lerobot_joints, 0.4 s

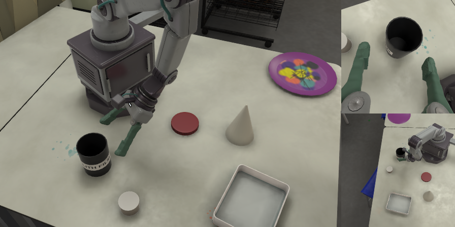R joints 8 55 144 81 -44 27, 204 -177 105, -22 -66 -72, -95 31 1, 100. Camera 691 -449 782, -48 47 -74, 70 71 0
{"j1.pos": 7.9, "j2.pos": 55.1, "j3.pos": 143.8, "j4.pos": 80.6, "j5.pos": -43.5, "j6.pos": 27.0, "grip.pos": 100}

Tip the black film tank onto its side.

{"j1.pos": 16.2, "j2.pos": 65.7, "j3.pos": 141.0, "j4.pos": 66.6, "j5.pos": -48.8, "j6.pos": 36.1, "grip.pos": 100}
